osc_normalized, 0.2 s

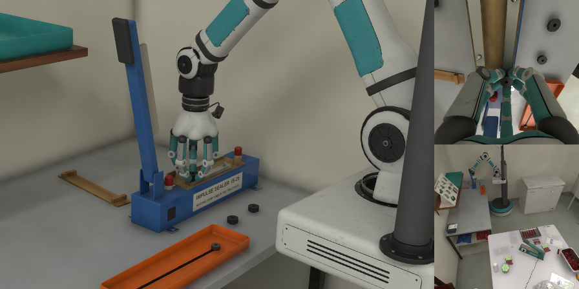R 553 -9 901, 0 0 -100, -71 71 0, 22, tips 0 -19 148, 18 -6 148, 11 15 147, -11 16 148, -18 -6 148. Base. Camera -454 1107 1498, 61 -72 -33, -75 -66 5

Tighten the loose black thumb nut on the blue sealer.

[0.001, -0.001, -0.003, 0.006, 0.000, -0.053, 0.92, 0.000, 0.019, -0.018, -0.036, 0.013, -0.026, -0.023, -0.033, -0.029, 0.023, -0.034, -0.025, 0.037, 0.013, -0.025, 0.000, 0.000, 0.000]
